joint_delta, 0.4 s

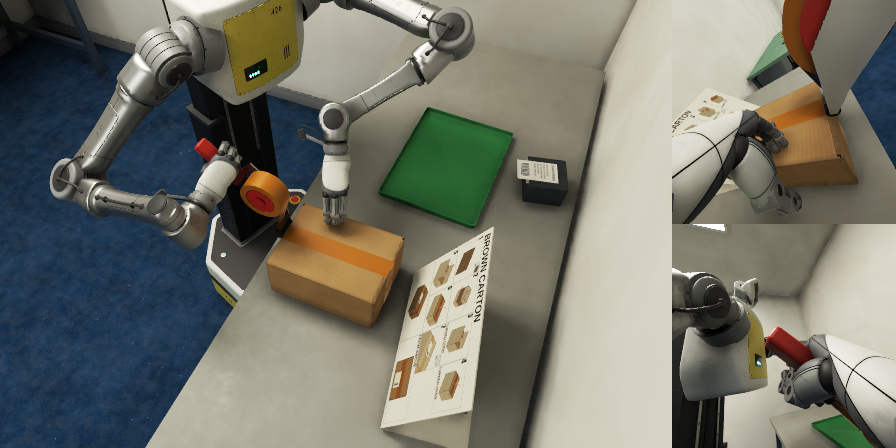R joints -18 48 13 130 156 -87 -32, 215 -231 1083, -64 72 -27, 35 59 73, 0, tips 23 67 116, 21 43 72, 5 41 72, -11 38 67. L joints 85 29 -110 127 18 -61 100, 442 -97 929, 3 -2 -100, -71 71 -3, 69, tips 12 -8 134, 25 -94 135, 6 -93 135, -11 -94 131. Torso joints 782. Base. Camera 1049 -688 1992, -42 42 -80, 72 70 -1

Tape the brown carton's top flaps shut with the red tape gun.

R457475514491492441436500t506524479i498501492m500502496r499502495 L502494497490520511494504t500499500i500498500m501494502r500499500 B500500500
